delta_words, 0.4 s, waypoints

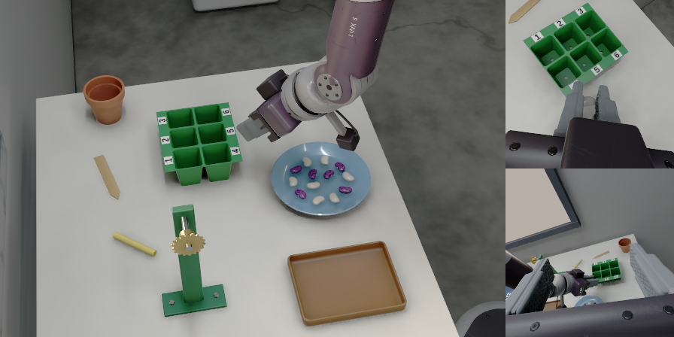R 165 514 999, -92 29 -26, -22 16 96, 94. L -14 832 871, -52 76 39, 59 0 81, 18. Camera 926, -1 73 69, 100 2 0

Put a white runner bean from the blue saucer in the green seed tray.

R right 0 tipaway 0 L left 46 down 8 away 17 tipaway 1 ccw 2 tipleft 1 close 3
